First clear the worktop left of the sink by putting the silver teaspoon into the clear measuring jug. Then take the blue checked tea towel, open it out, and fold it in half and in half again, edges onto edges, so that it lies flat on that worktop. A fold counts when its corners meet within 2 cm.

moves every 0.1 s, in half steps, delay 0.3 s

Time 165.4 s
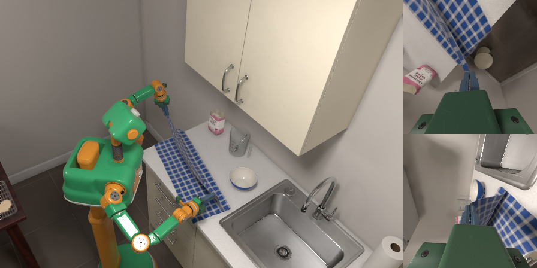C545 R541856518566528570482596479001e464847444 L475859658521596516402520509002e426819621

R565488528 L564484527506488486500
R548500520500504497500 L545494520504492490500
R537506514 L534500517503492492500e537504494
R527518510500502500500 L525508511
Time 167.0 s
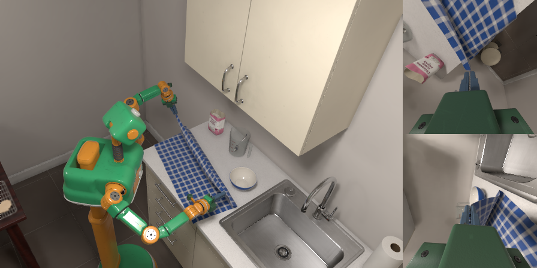C545 R547866520567526570483597481001e463853447 L480865660525595517403524507002e423818620

R439558473507488496500 L441558472493516516500
R442556476506488494500 L443556475494516514500
R446552478506488494500 L448550476496516513500
R459540482504492496500e458538520 L459538482496512510500
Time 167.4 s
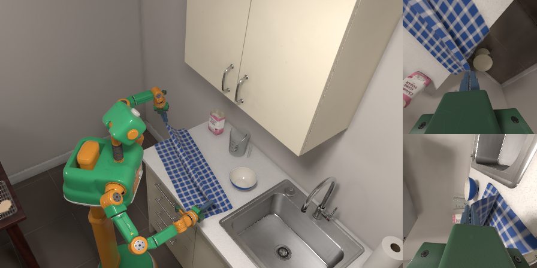C545 R534877514562522575486598483001e450862442 L466877654516598511402514517002e415820617

R473528487504494496500e470530521 L473524487497508506500
R487516493e486516514 L486512494
Re496506504 L494504497
R497500497
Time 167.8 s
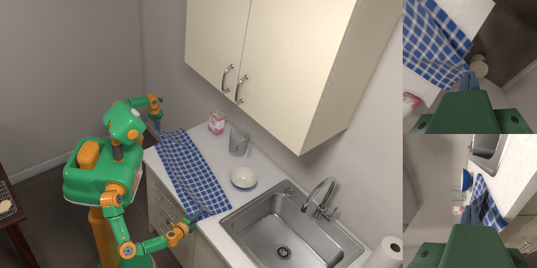C545 R524886510558517580491599486001e440870446 L457886650509599506404507526002e411821615

R497500497
hold
hold
hold
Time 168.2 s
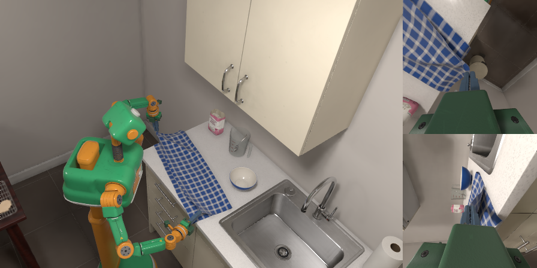C545 R523888509557516580491599487001e440871446 L456888649509599506404507527002e411821615

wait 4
R499502499499506501500 L497502497500500503500
R499504499497512503500e487502499 L494504497500502503500
R497506497496518504500 L493510496
R496510496494526506500e483490483 L490514496499504501500
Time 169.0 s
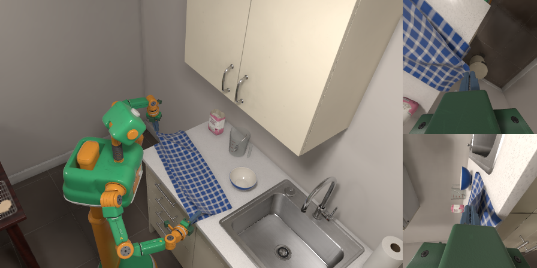C545 R523888509558516580491599487001e439871446 L456888649509599506404507527002e411821615

R496512493494528506500 L490514496497504503500
R492498506499522501500 L492512497
R493496504500520500500 L493512496499502504500
R494510492499524501500 L490516496499504504500
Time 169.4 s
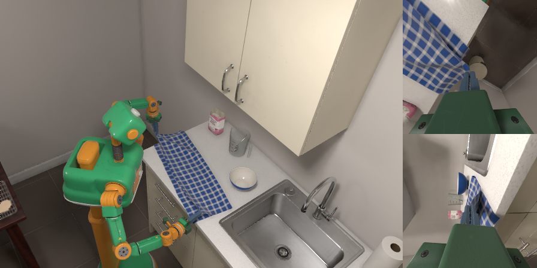C545 R523890509569522570485598485001e436869443 L455890649507600505404505529002e411821615

R494518486499524501500 L489520494499506504500
R490520490501512496500 L486526494499504504500
R487520499508498489500 L486530494497504506500
R487524499513488484500 L486530492496504504500
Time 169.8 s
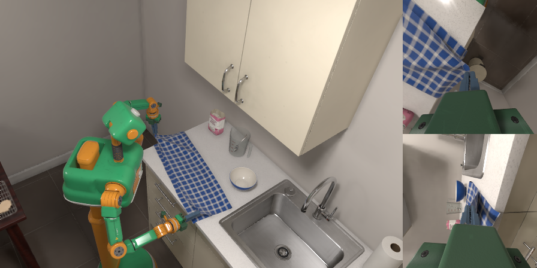C545 R522891509578523558481597487001e427877452 L453893648504600503405503531002e411822616

R490526487511488486500 L489528492497504503500
R493524476507492490500 L491522494499504504500
R491512489506494491500 L492514497
R493506499
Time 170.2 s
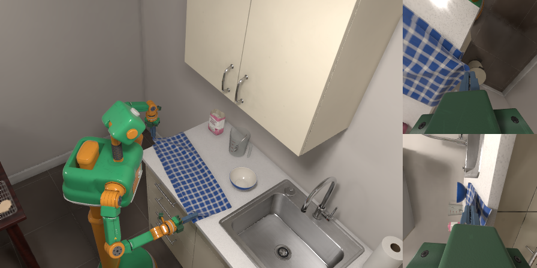C545 R519895509579513560490599493001e435869442 L450900647502600501406501534002e412824616

R496502501500498500500
hold
hold
hold
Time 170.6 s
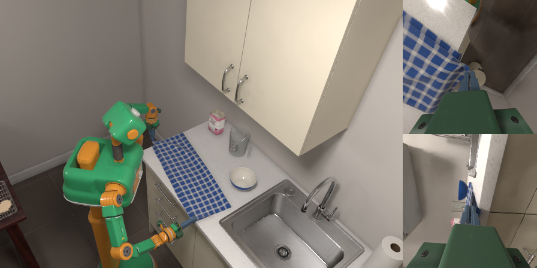C545 R518898507577507563495600496001e438866441 L449902647500600500406500535002e413824617

hold
L501500499
R500500500501500499500
hold
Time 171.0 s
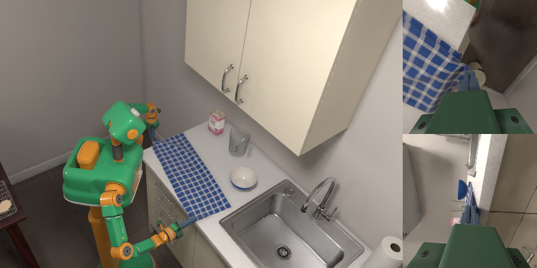C545 R518898507577508563494600495001e438866441 L449902647500600500406500535002e413824617

hold
hold
R501488499499500501500 L500486500501498499500
R507476501497498503500 L504470501503498497500
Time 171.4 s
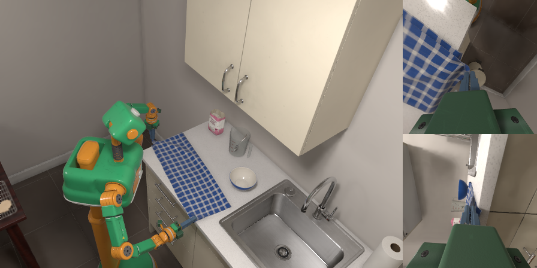C545 R519898507577507563495600496001e439866441 L450902647500600500406500535002e413824617

R510464504496498504500 L507454504503496494500
R511454506496496504500 L510444504503494494500
R507454507496496504500 L510444504503494494500
R506460506496496504500 L506452503503496494500
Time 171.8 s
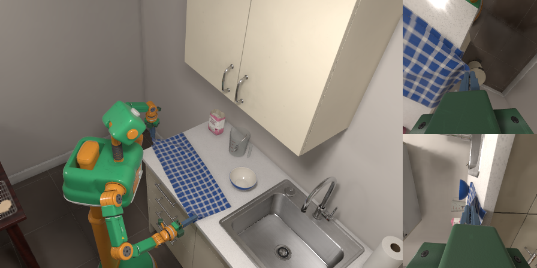C545 R520893508576510564492600494001e438865440 L451897648502600502406501533002e412823616

R499476501 L497470500
R490490499500498500500 L490490496e487506493
R486508497503496497500 L487508496e490512496
R484520496504496496500 L486522494500502503500e496508499
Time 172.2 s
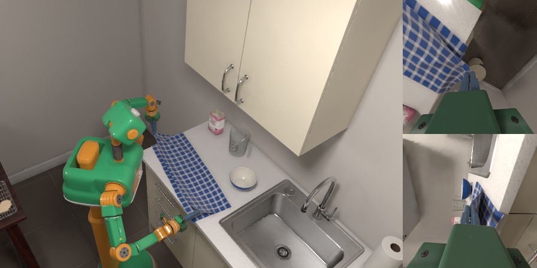C545 R521885509574514566489599490001e437865439 L452887648505600504405504530002e410820615

R486530492506498494500 L489534494499504504500
R483536492507498493500 L489544494497504506500
R482540493507496493500 L489546494497504506500
R482540493506496494500 L489544494497504506500
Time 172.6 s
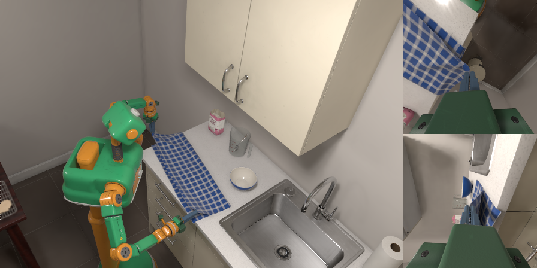C545 R518889508573511567492599493001e439862437 L450891648504600503405503532002e409822614

R484532493504496496500 L490536493499504504500
R489524494 L491526494499504501500
R494514497501498499500 L496512496499502501500
hold
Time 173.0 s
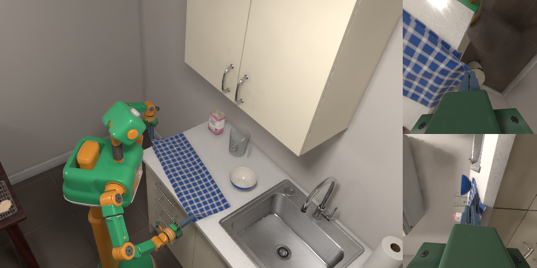C545 R515897507572504570497600497001e441863439 L448901647500600500406500534002e411824616

R499500499
hold
hold
hold
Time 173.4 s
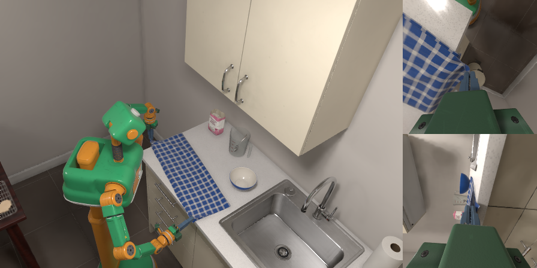C545 R515899507571504570498600497001e442864439 L447902647500600500406500535002e411825616

hold
hold
R499500499500502500511 L499500499500500500524
hold
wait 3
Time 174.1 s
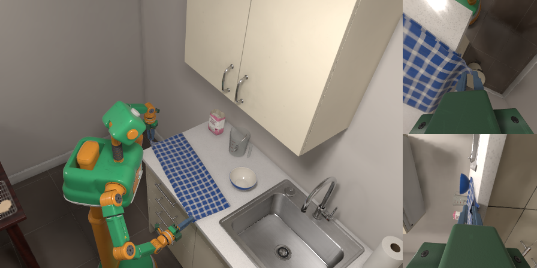C545 R514899507572504570497600497012e441864439 L447902647500600500406500535026e411825616

R496500496 L499492499
R493500493 L499482499
R487500490 L497470497501500499500
R482500487 L499458496
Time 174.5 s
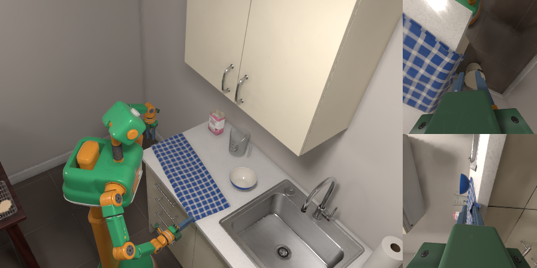C545 R514899507572504570497600497012e441864439 L447902647499600500406500535026e411825616

R479500485501504499500 L500446492501498499500
R479500482501508499500 L504438487501496496500
R480500483501508499500 L507444487501496496500
R483500489503506497500 L506456489501496496500
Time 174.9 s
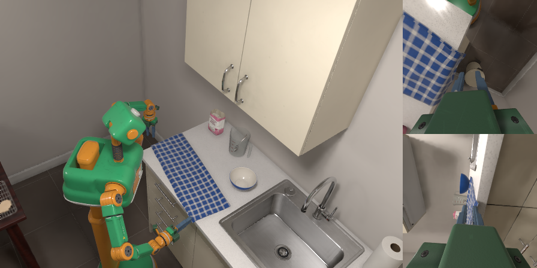C545 R511899505572504569498600497012e438863437 L447893646500600501406500535026e409821614

R491500494501504499500 L504472493
R497500497
hold
hold
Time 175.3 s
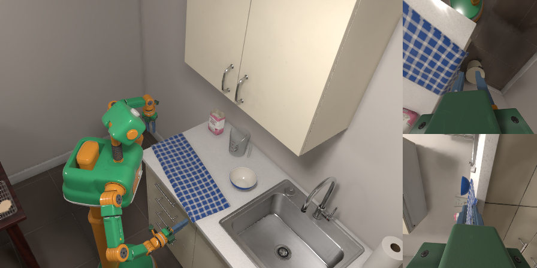C545 R508899502576502565499600499012e434863437 L449884644503600502405502532026e407818612

hold
hold
hold
hold
